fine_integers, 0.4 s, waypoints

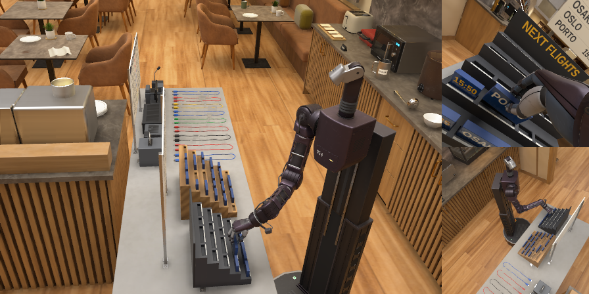R 501 -73 123, 24 -6 -97, 85 -47 24, 8, tips 12 29 105, 20 50 106, 5 50 106, -8 35 47, -18 35 42. Base. Camera 1283 876 1379, -49 -68 -54, -83 56 4
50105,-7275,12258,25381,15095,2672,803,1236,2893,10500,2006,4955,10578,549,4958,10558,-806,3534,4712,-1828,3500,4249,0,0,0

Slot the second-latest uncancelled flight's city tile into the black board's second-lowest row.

50210,-7193,11991,25384,15137,2713,0,1341,4004,10161,1916,4429,10358,517,4428,10260,-819,3463,4788,-1802,3503,4238,3,4,0
